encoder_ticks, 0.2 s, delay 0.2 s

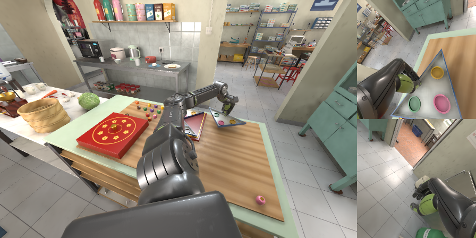R joints 100 114 -72 134 -95 82 -146, 288 -444 230, 0 0 -100, 97 -25 0, 15, tips 15 32 125, 21 62 125, 4 62 125, -12 62 122, -27 64 109. L joints 35 77 -25 61 78 -58 -5, 460 678 80, -3 -1 -100, -94 -33 3, 0, tips 17 -43 124, 16 -56 125, 4 -52 124, -12 -46 120, -27 -51 109. Torso joints 384. Base. Head 80 37. Camera 35 87 546, 14 78 -61, 98 -18 0
3187,3347,1228,3568,971,2980,387,15,15,32,125,21,62,125,4,62,125,-12,62,122,-27,64,109,2441,2923,1763,2741,2937,1385,1995,0,17,-43,124,16,-56,125,4,-52,124,-12,-46,120,-27,-51,109,384,0,0,2048,2957,2475

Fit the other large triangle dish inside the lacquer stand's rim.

3187,3347,1228,3568,971,2980,387,15,15,32,125,21,62,125,4,61,126,-13,62,122,-27,64,110,2205,3056,1824,2731,3359,1386,1538,0,17,-72,109,20,-36,116,4,-45,121,-12,-46,120,-27,-51,109,384,0,0,2048,2957,2475
